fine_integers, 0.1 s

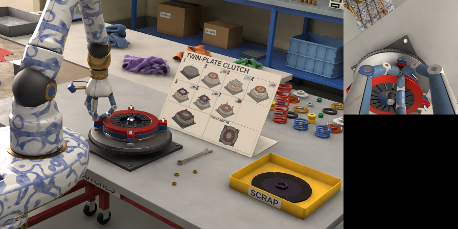R 413 147 103, -1 0 -100, 86 51 -1, 9, tips 0 -12 132, 11 6 132, -11 6 132. Base. Camera -734 -1134 822, 71 60 -37, 66 -75 6
41254,14684,10311,-15504,-27262,96,876,0,-1212,13232,1133,565,13157,-1075,608,13232,0,0,0

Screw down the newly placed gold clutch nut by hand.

41358,14685,10389,-22143,-22222,115,0,0,-876,12988,577,336,12814,-507,322,12832,11,7,-1
